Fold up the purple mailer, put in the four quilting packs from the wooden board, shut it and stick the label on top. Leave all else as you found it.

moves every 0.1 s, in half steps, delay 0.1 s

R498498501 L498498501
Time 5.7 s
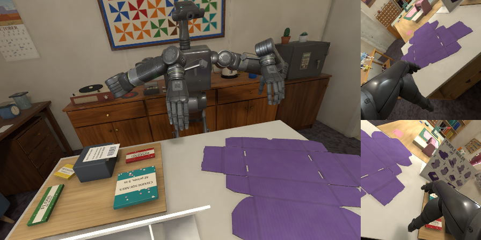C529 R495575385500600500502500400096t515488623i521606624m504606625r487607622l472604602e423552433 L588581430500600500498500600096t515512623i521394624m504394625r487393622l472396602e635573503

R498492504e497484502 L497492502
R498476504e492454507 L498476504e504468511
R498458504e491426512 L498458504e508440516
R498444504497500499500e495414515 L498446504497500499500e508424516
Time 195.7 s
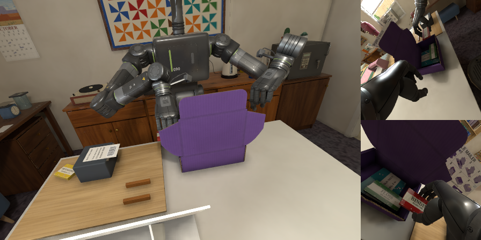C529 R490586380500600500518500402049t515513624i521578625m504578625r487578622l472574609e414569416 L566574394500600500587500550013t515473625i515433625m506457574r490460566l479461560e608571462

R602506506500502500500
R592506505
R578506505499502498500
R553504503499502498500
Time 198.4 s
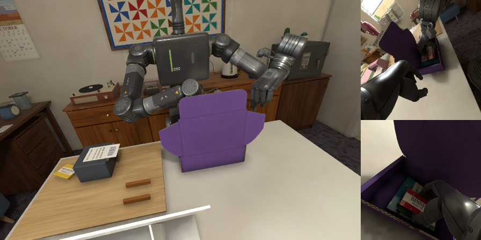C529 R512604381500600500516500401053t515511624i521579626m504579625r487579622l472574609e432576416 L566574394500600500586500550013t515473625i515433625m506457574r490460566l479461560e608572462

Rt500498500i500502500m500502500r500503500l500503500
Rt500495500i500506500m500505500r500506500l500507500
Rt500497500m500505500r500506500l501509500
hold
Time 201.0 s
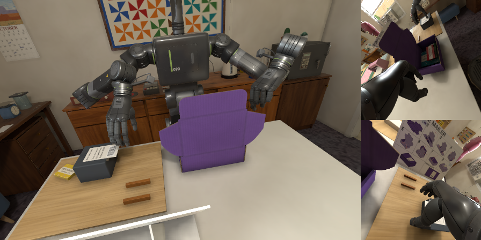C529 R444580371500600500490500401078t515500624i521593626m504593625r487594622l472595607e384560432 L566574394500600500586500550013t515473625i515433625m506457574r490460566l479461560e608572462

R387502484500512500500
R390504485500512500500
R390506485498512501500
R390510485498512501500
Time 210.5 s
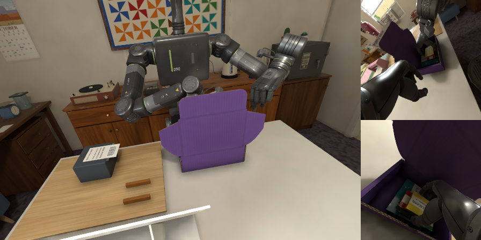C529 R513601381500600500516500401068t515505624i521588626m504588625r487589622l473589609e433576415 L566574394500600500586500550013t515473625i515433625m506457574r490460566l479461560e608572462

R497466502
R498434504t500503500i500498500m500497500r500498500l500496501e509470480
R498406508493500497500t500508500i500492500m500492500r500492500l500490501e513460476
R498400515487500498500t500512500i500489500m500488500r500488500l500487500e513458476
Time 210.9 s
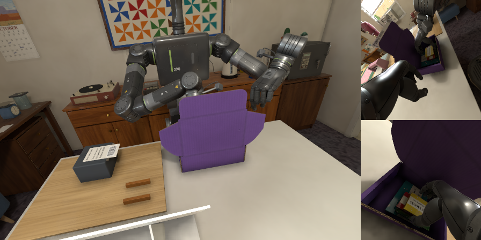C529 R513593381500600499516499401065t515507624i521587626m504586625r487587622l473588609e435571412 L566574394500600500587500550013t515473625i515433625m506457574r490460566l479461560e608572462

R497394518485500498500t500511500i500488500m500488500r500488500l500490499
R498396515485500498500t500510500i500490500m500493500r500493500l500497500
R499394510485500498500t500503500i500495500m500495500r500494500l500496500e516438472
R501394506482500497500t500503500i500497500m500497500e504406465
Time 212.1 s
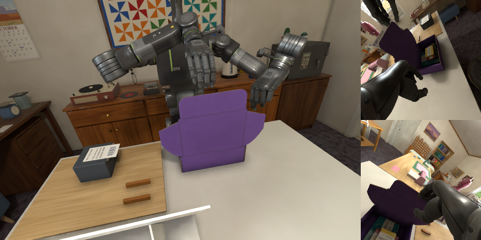C529 R516539369505594467515467407031t515524624i521570625m504570625r487571622l473573609e434524401 L566574395500600500586500550013t515473625i515433625m506457574r490460566l479461560e608572462

R504492467492500498500
R500498488
hold
hold
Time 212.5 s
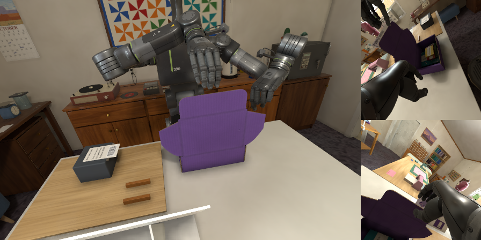C529 R518538363506593463514463408032t515523624i521570625m504571626r487571622l473573609e435524401 L566574394500600500587500550013t515473625i515433625m506457574r490460566l479461560e608572462

hold
R498514497
R499530494497500499500
R499540491495500499500
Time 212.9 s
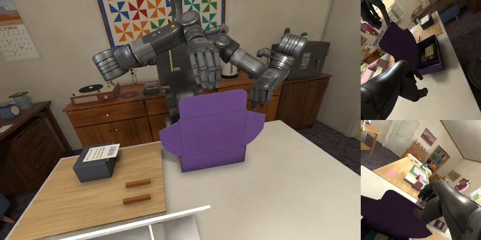C529 R518538363506593463514462408032t515523624i521570625m504571626r487571622l473573609e435525401 L566574395500600500586500550013t515473625i515433625m506457574r490460566l479461560e608572462

R499536494495500499500
R498522497
hold
hold
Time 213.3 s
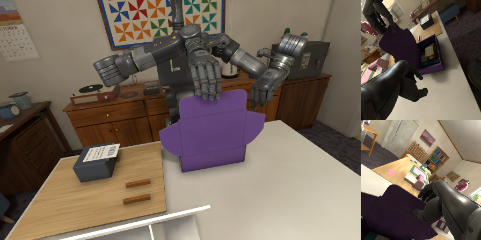C529 R518546361506592460514460410032t515523624i521570625m504571626r487571622l473573609e434530401 L566574394500600500586500550013t515473625i515433625m506457574r490460566l479461560e608572462

Rt500503500i500498500m500497500r500497500l500497500
Rt500505500i500496500m500494500r500494500l500495500
Rt500505500l500495500
Rt500505500i500496500m500494500r500494500l500495500
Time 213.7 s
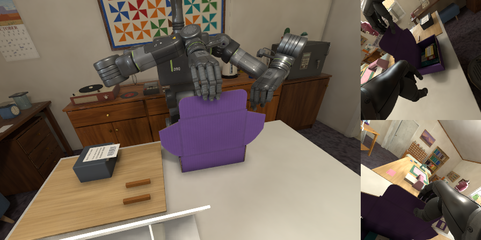C529 R518546361506592460514460410025t515527624i521567625m504566626r487567622l473569609e434530401 L566574395500600500587500550013t515473625i515433625m506457574r490460566l479461560e608572462

Rt500504500i500496500m500494500r500494500l500495500
Rt500504500i500496500m500494500r500494500l500495500
Rt500504500i500496500m500494500r500494500l500495500
Rt500505500i500496500m500494500r500494500l500495500
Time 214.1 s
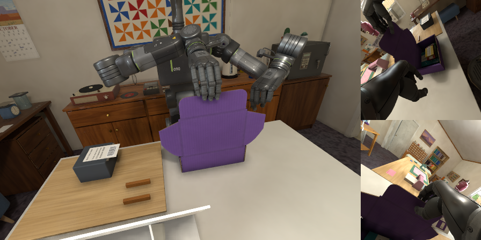C529 R518546361506592460514460410012t515533625i521562625m504558626r487559622l472562609e434530401 L566574394500600500586500550013t515473625i515433625m506457574r490460566l479461560e608572462

Rt500505500i500496500m500494499r500494500l500495500
Rt499505500i500496500m500494499r500494499l500495500
Rt499505500i500496500m500496500l500495500
Rt500500499i500495500m500501500r500499499l500496500
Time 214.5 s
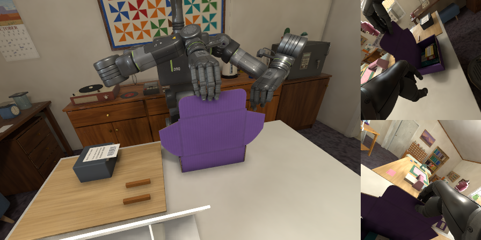C529 R518545361506592460514460410003t515536625i521557625m504552626r487553622l472556609e434529401 L566574395500600500586500550013t515473625i515433625m506457574r490460566l479461560e608572462

Rt500500499i500495500m500501499l501500500
Ri500495500
Rt500508498i500499499m500497499l501499500
Rt501516495i499496497m500495498r501498499
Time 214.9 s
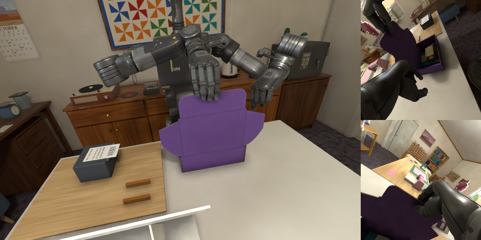C529 R518546361506592460514460410002t515535625i521552626m504553625r487553622l473556609e434530401 L566574394500600500586500550013t515473625i515433625m506457574r490460566l479461560e608572462

Rt502523492i499492496m500494498r501497499l500498499
Rt502523491i499491496m501494497l500497499
R497498502499500498500l501497499
Rt502521492m501493497r501496498
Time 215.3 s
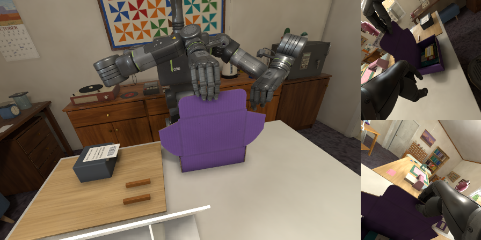C529 R518546361506592460515460410000t515539624i520552624m504552625r488553622l472555609e434530401 L566574394500600500587500550013t515473625i515433625m506457574r490460566l479461560e608572462

hold
R498498501
hold
Rr500498499
R497500507490500499500
R497502514476500496500
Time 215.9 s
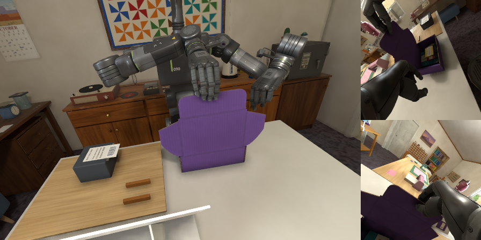C529 R518546361507591460515459410000t515538624i520552624m505552625r488553621l472555609e433530401 L566574394500600500587500550013t515473625i515433625m506457574r490460566l479461560e608572462

R495504522465502493500
R493506527460502492500e487514501
R493510530461502493500
R493514530466502495500
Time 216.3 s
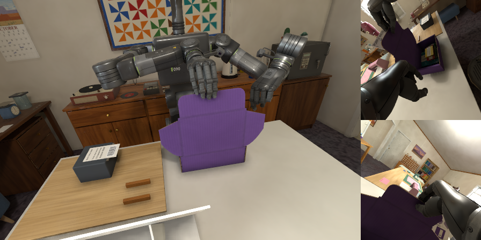C529 R517546365510577437513436424000t515538624i520553625m505552626r488554622l472556610e431532402 L566574395500600500586500550013t515473625i515433625m506457574r490460566l479461560e608571462

R493518530471500494500
R494524529474500495500
R493532527477502493500
R494538525480502494500t502520492i500491496m500492495r500496498l502495498
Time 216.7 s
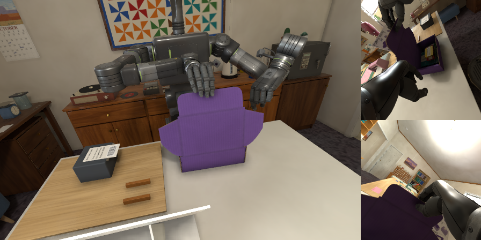C529 R517548371512563423510422438000t515540624i520553625m505553626r488554622l472557610e431537402 L566574395500600499586500550013t515473625i515433625m506457574r490460566l479461560e608571462

R494546518484500496500
R496550512489500497500e507526503
R495552508486502497500t502518493m500491496r501497499l500499500e508526502
R496552505476502496500
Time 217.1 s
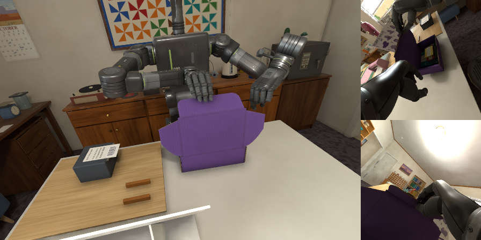C529 R516555374514553416508415447000t515540624i521553624m504553625r487552620l474553608e433541402 L566574395500600500586500550013t515473625i515433625m506457574r490460566l479461560e608571462

R497550502474502495500t503519492i499492497r500499500l499502501
R496544498476500496500
R495538496485500498500e502536508
hold
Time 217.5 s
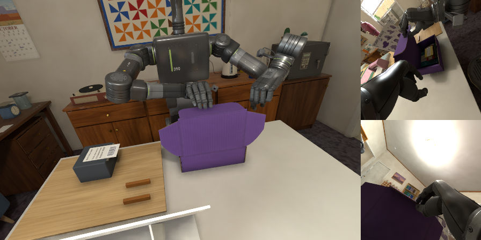C529 R516561374515536408506407464001t515538624i521553625m503555625r487553621l473554609e435548403 L566574395500600499586500550013t515473625i515433625m506457574r490460566l479461560e608571462

hold
hold
hold
R496498498517500501500e490510503
R496482498530500503500e484512505
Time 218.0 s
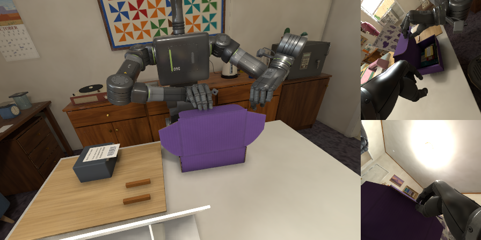C529 R516562374515535408506406465002t515538625i521553625m503556626r487553621l473555609e434549403 L566574395500600499586500550013t515473625i515433625m506457574r490460566l479461560e608572462

R495468496535500504500
R496466493534500505500t502516494i500494498m501492496r500499500
R497476495523500503500t500505499i500498500m501498499r500499500
Rt500499500i500501500m500502500r500501500
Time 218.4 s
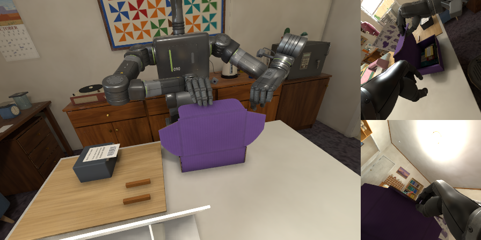C529 R516556374513554417509416447000t515539624i521553625m503553625r487553621l473555609e432547403 L566574395500600500587500550013t515473625i515433625m506457574r490460566l479461560e608572462

Rt500498500i500502500m500503500r500502500l500502500
Rt500498500i500502500m499503500r500503500l500503500
Rt500497500i500502500m500503500r500503500l500503500
Rt500494500i500506500m500506500r500507500l500507500
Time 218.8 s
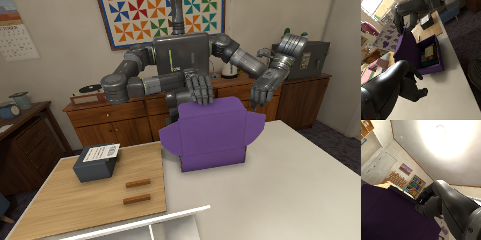C529 R516556374513556418509417445005t515537624i521556625m503557625r487555621l473557609e432547403 L566574394500600500587500550013t515473625i515433625m506457574r490460566l479461560e608572462

Rt500490500i500513500m500511500r500509500l500509500
Rt500490500i499515499m501510500r500509500l500508500
Ri499512499l499509500
R497498502i500502500r501507500
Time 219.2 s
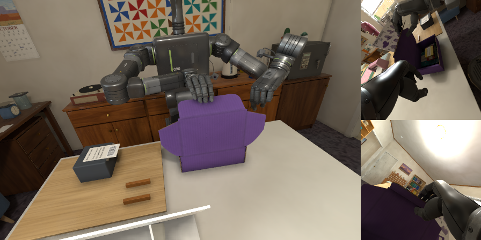C529 R516556374513556418509417445028t515526624i521570625m503568625r487566621l473567609e432547403 L566574394500600500587500550013t515473625i515433625m506457574r490460566l479461560e608572462

Ri500497501
R495492503503500501500
R486466515515500502500r500500501
R472440526528500504500r500499500e488462496
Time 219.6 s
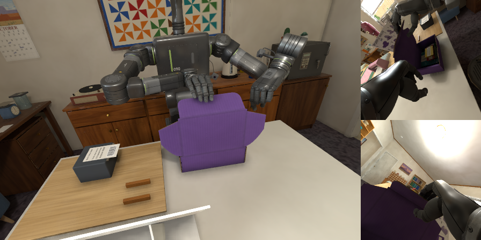C529 R516555374513557419509418443030t515524624i521570625m504570625r488572621l472572609e431546403 L566574394500600500586500550013t515473625i515433625m506457574r490460566l479461560e608572462

R453444531531500505500e473462498
R440466525528500504500r500499500e455476504
R434482519525500503500e447488509
R435482516523500503500e446488511
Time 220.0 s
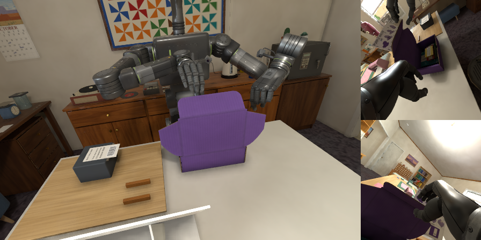C529 R506547380511573433511432428030t515524624i521569625m504569625r488570622l472572609e423541404 L566574395500600500586500550013t515473625i515433625m506457574r490460566l479461560e608572462

R456488512514500503500
hold
hold
hold
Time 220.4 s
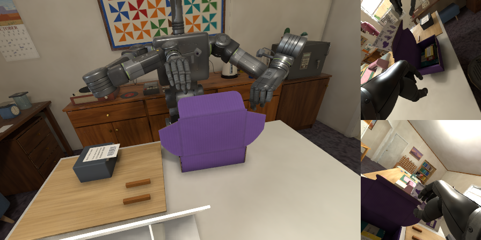C529 R499545382510579439512438422030t515524624i521569625m504569625r488570622l472572609e418540405 L566574394500600500586500550013t515473625i515433625m506457574r490460566l479461560e608571462

hold
hold
Rt500496501i500505502m500496498r500499499
Rt500485502i499517502m501483486r500487493l501495499
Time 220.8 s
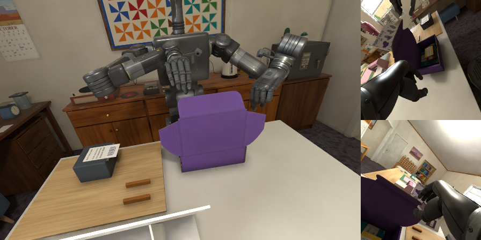C529 R499545382510579439512438422031t515523625i521571626m504568625r488570622l472572609e419540405 L566574394500600500587500550013t515473625i515433625m506457574r490460566l479461560e608571462

Rt500473500i496526500m501477470r501474476l504479489
Rt500471498i495527497m502482460r502473456l507467469
Rt500479497i496519496m501492467r502485459l505475459
Rm501499483r500498474l501492467
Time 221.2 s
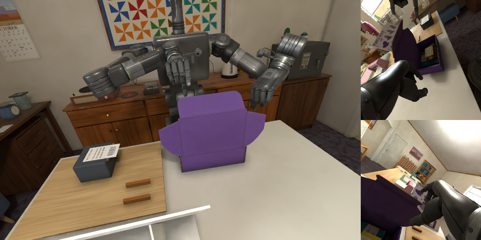C529 R500545382510578439512438422063t515494625i516600625m506544586r489540584l479541586e419540405 L566574394500600500587500550013t515473625i515433625m506457574r490460566l479461560e608571462

Rm500500493r500501490l500500485
Rr500501496
Rl501500498
Rr500500498
Rr500500499l500500498
hold
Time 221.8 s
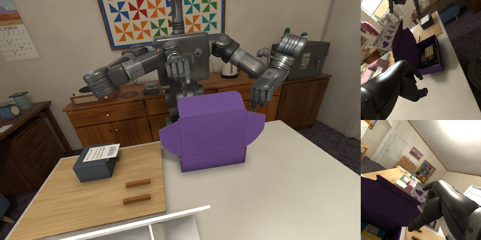C529 R500545382510578439512438422072t515488623i515606624m506544575r490540566l479539561e419540405 L566574394500600500586500550013t515473625i515433625m506457574r490460566l479461560e608571462

Rl500500499
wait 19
R482492490509504488500t500505501i500488502 L499490498502488508500t500499500i500501500
R468488477515506475500t500510501i500483502 L500484496502476515500
R458492469518508468500t500511501i500485501 L499482491502468520500
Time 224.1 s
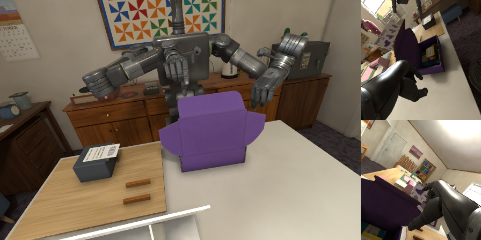C529 R497544379515581443506441419060t515494624i515594625m506544575r490540566l479538560e415541406 L566572394495600501582504557013t515473625i515433625m506457574r490460566l479461560e608572463

R455500469518506468500t500512500i500488500 L498482489502468520500
R455506469518506468500t500512500i500489500 L497484488504468519500
R455510469517508466500t500512500i500488500e441522533 L499486487504468519500
R458512469517508466500t500512500i500488500e443518534 L499488487502468520500
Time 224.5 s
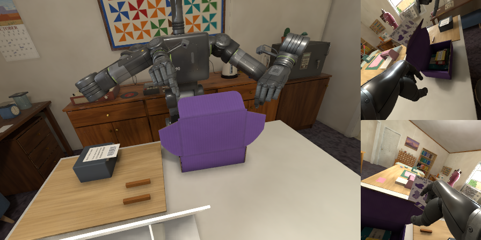C529 R489546373531582452490453412037t515509624i515579626m506544575r490540566l479538560e403546412 L566569391481598500566512574012t515473625i515433625m506457574r490460566l479461560e608574464

R458514469518508468500t500511500i500488500 L499488487502468520500
R459514471518506468500t500509500i500494500 L499488487502468520500
R460516473518508468500t500509500i500495500 L499488487502468520500
R460520473518508468500t500499500 L497488488502470520500
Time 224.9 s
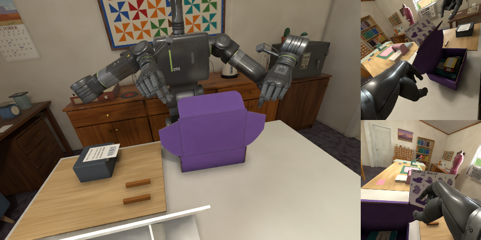C529 R482549367547579461476469408019t515522625i515568626m506544574r490540566l479538560e393550419 L565567388468595497545518587012t515473625i515433625m506457574r490460566l479461560e607577466

R460524473518508468500t501506499i501489498m500500498r500500499l500501498 L499488487502468520500
R463526473516508469500t500504500i500499500m501500500r500501500l500501499 L499490487502468520500
R465530477516508469500t500505500i499502500r500500501 L499492487504468519500
R471536480518506468500t500504499i500499499r500500501 L499490487504468519500
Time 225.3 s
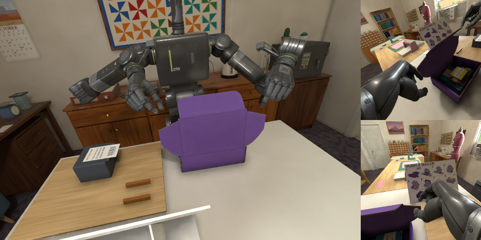C529 R475554361562571467466487407013t515526624i516565625m507544574r490541566l478539559e385554427 L564565384457590491522521595012t515473625i515433625m506457574r490460566l479461560e605580468

R476538484516506469500t500501500i500502500m499500500 L499490487502468520500
R486526492509504480500 L499490487502470520500
Ri499503501e492500510 L499490487502470520500
L499492487502468520500
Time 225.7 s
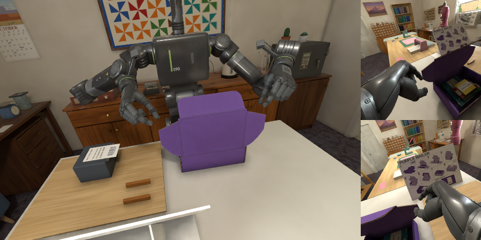C529 R472560359571564471462500407013t515527624i516566625m506544574r490540566l478539559e382556432 L564563381448583482498520598012t515473625i515433625m506457574r490460566l479461560e602583468

L499492487502468520500
R502498503500500500500 L497492488504468519500
L497492488505468520500
L497492488503468521500
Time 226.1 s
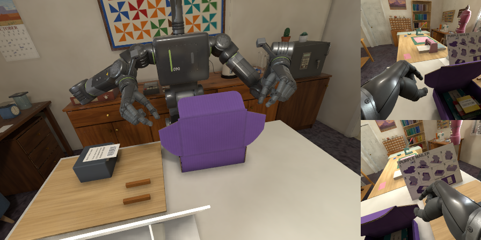C529 R472560359571564471462499407013t515527624i515566626m506544574r490540566l478539559e381556432 L563562378442577473476516596012t515473625i515433625m506457574r490460566l479461560e600585468

L497492488502468520500
L497492488504468519500
L496492486504468519500
L496492486502468520500
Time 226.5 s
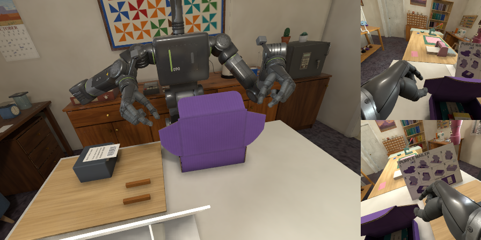C529 R472560359571564471462499407013t515527624i515566626m506544574r490540566l478539559e382556432 L563560374439569460451507587012t515473625i515433625m506457574r490460566l479461560e593589465

L497492488501472518500
L499494494502482511500
hold
R501496502
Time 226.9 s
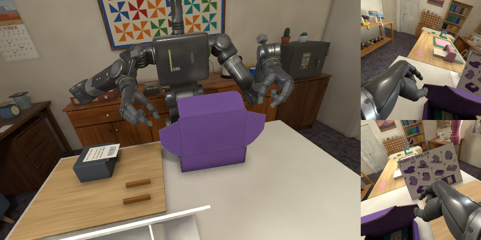C529 R472560359571564471462499407013t515527624i515566626m506544574r490540566l478539559e382556432 L562559372440564452439501579012t515473625i515433625m506457574r490460566l479461560e589590463

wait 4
R502498503 L500498500
hold
L501498502
R501498502
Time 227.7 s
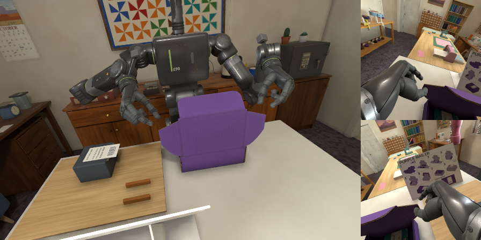C529 R472560359571564471462499407013t515527624i515566626m506544574r490540566l478539559e382556432 L562559371440564453439501579012t515473625i515433625m506457574r490460566l479461560e589590463

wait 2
R512508497 L491510494
R524518493 L482520485
R530526489 L475526482
R530524489 L475524482
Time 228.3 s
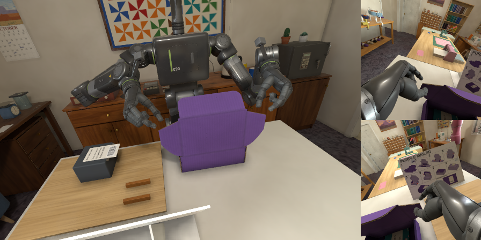C529 R476563358571564471462499407013t515527624i515566626m506544574r490540566l478539559e385559430 L559563369440564453439501579012t515473625i515433625m506457574r490460566l479461560e587592463

R532524490 L475524482
R528522492 L478522483
R519514496 L487514489
R507504500
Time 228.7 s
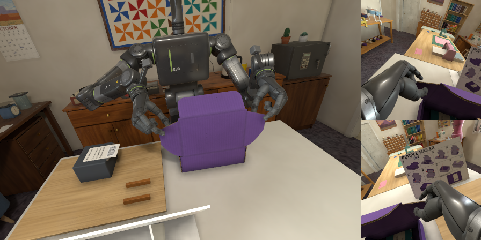C529 R481567356571564471462500407013t515527624i515566626m506544574r490540566l478539559e389562427 L555567365440564453439501579012t515473625i515433625m506457574r490460566l479461560e584593462

L499498503
Rt500503500i500496500 Lt500497500i500503500
Rt500506500i501494500 Lt500494500i500505500
Ri501494500 Li500505500
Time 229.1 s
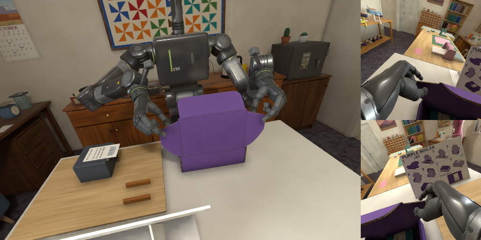C529 R481568356571564471462499407009t515530624i515563626m506544574r490540566l478539559e390563427 L555568365440564453439501579008t515470625i515436626m506457574r490460566l479461560e583593462

Rt500504500i501494500 Lt500495500i500505500
Rt499504500i500494500 Lt500495500i500505500
Rt499504500i500494500 Lt500495500i501506500
Rt500504500i501494500 Lt500495500i501506500
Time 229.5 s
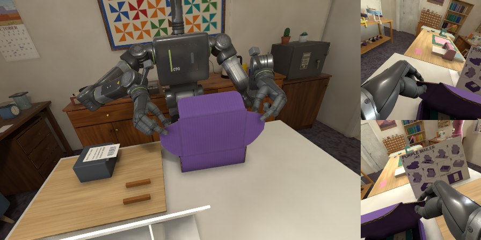C529 R481568355571564471462499407001t515534624i516557626m506544574r490540566l478539559e390563427 L555568365440564453439501579000t515464625i516441626m506457574r490460566l479461560e583593462

Rt500505500i501495499 Lt500495500i501506500
Rt500505500i500498499 Lt500498499
Rt501506498i501492497r500500499 Lt501488495i502513495m500500499r500500499l500500499
Rt502517493i503480492m501500497r500500497l501500498 Lt503476489i504523488m500500497r500500497l501500497
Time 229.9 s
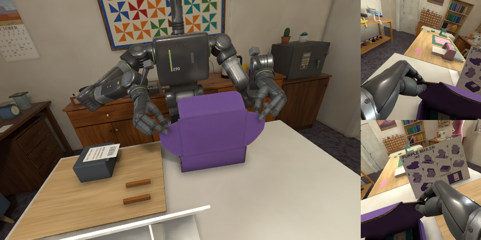C529 R481568356571564471462499407000t515538625i516554626m506544574r490540566l478539559e390563427 L555567365440564453439501579000t515462625i516445626m506457574r490460566l479461560e583593462

Rt504527487i506470485 Lt504468484i505528483
Rt504529485i505470483m500500497r500500497l501500497 Li505526485m500500497r500500497l501499497
Rt504527487i504474486m500500497r500500497 Lt505471486i505527485m500500497r500500497
Rt504522491i504478490m500500497r500500497l501500498 Lm500500497l500500498
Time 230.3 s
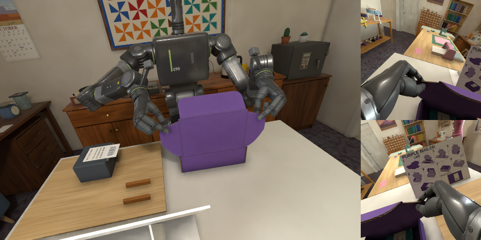C529 R482568356571564471462500407000t514539624i517550625m506544570r490540562l479540556e390563427 L554568365440564453439501579000t514459623i517448625m506457570r490460561l479460556e583593462

R499496503498504501500t503518493i503482492m500500497r500500497l500500498 L502496503498496501500m500500497r500500497l500500498
R500498507500514500500t503514495i502487495m500500497r500500497l500500498 L500498507498486501500
R503500512500526500500t503516494i502486494m500500497l500500498 L496500512500474500500m500500497r500499497l500499498
R504500519500534500500t503515495i502487495m500500497r500501497l500501498e535516481 L493500519500466500500
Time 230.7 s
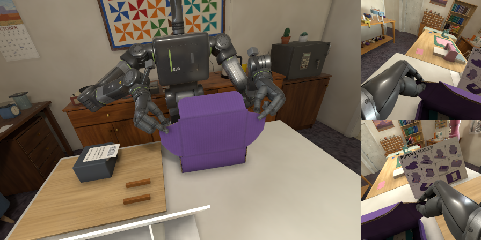C529 R481568356569564467457500410000t514538624i517551625m506544567r490540559l479540554e391563427 L554568366442564449435501576000t514459624i517448625m506457567r491460559l479460554e582594463

R506502522500536500500m500500497l500501498 L489500521501464502500
R510502524501534502500t504518493i503484493m500501498 L486502520501466502500t506472486m500499498r499499499l500499498
R514502524503530501500t505521491i504480491r500501499l500501499 L483502518503470501500e474506492
R520502525503524501500t505524490i504477489m500501499 L476502519502476499500e488500491
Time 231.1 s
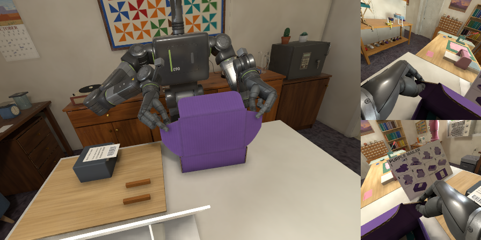C529 R482568359559564451437500422000t514539624i517551626m506544563r490541557l478541552e398567423 L553568369456564437418500558000t513458623i517447625m506456564r490459557l478459552e575597462

R524500528500518500500t506525489i505474487r499502499 L470500520502484499500t508473487i506528484m500499499r500498499e495498491
R529500529500514500500t507526487i506471484 L465500519500488500500e499494491
R534500526500510500500t506527487i506469483 L463500516501492502500t507475488e504490488
R536500520500510500500 L462500511501490502500e500488484
